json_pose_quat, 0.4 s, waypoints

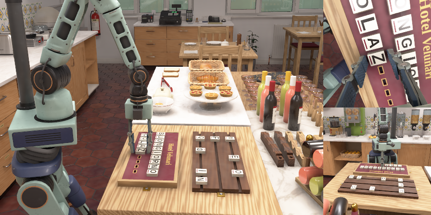R 329 -76 37, 0 0 -100, 95 -30 0, 47. Base. Camera 131 -1329 629, 21 92 -33, 97 -22 -1
{"arm": {"position": [0.329, -0.076, 0.037], "rotation": [0.001, 0.806, 0.592, -0.001], "gripper": 0.047}, "base": [0.000, 0.000, 0.000]}

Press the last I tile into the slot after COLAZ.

{"arm": {"position": [0.333, -0.081, 0.061]}}
